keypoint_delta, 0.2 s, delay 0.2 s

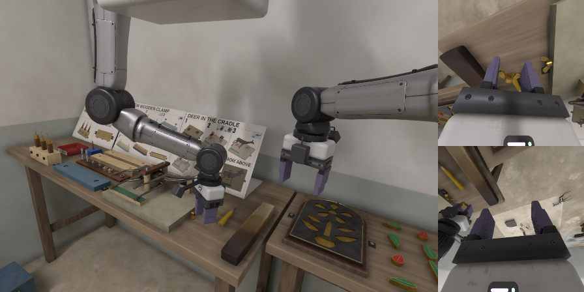R 201 227 472, 0 100 0, 72 0 -69, 70. L -17 397 572, -7 100 -6, -48 1 88, 40. Base. Camera 467, 2 31 95, 100 -6 0

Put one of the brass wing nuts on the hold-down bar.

R500500500 L455475592474491416507490479
